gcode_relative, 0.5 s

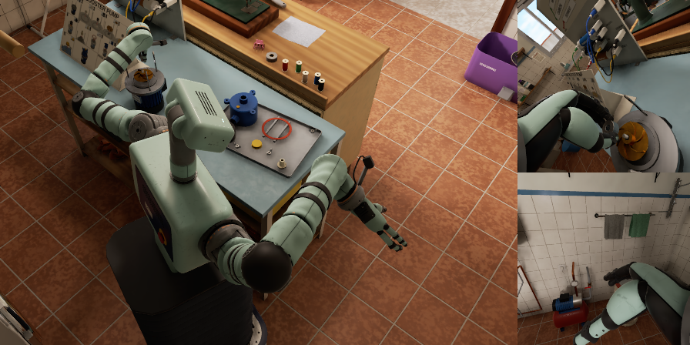R 368 -392 480, 68 -20 -71, -26 -96 2, 81, tips 13 -10 103, 18 89 104, 3 90 105. L 181 731 260, 2 7 -100, -9 -99 -7, 15, tips 13 -25 104, 20 -52 105, 5 -53 105. Base. Camera -208 -745 1438, 32 53 -79, 86 -51 1

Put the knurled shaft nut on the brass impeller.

T1 G91 G1 X0.1 Y0.4 Z0.1
T2 G91 G1 X-9.4 Y17.3 Z-46.3 A-3.4 B0.9 C5.3 S0.4
T2 M100 (middle) 0.1 1.0 -0.6
